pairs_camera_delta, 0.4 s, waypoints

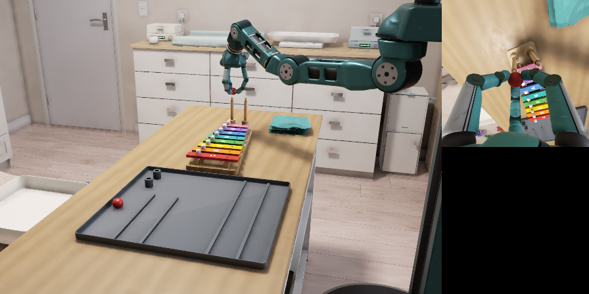R 46 -220 1731, 0 94 35, 40 32 -86, 21, tips 0 -19 151, 17 10 152, -16 9 151. Base. Camera 1366, 0 -93 -35

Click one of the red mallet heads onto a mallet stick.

position x=+0 y=+1 z=+2 rotation rx=+0.3 ry=+0.0 rz=+0.1 grip=+13 thumb thumb_x=+0 thumb_y=+36 thumb_z=-25 index index_x=-43 index_y=-26 index_z=-43 middle middle_x=+41 middle_y=-23 middle_z=-40 | base forward=+0 left=+0 turn_left=+0.0
